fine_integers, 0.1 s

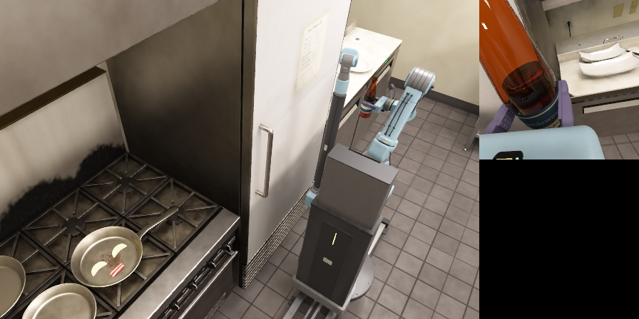R 442 196 252, 4 100 -1, 100 -4 0, 58. Base. Camera -1317 -251 1435, 58 42 -70, 59 -80 1
44180,19584,25169,-12447,-12039,-12342,5839,0,0,0

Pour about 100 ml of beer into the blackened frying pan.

44045,19611,25289,-12457,-12017,-12318,4857,-6244,-94,19
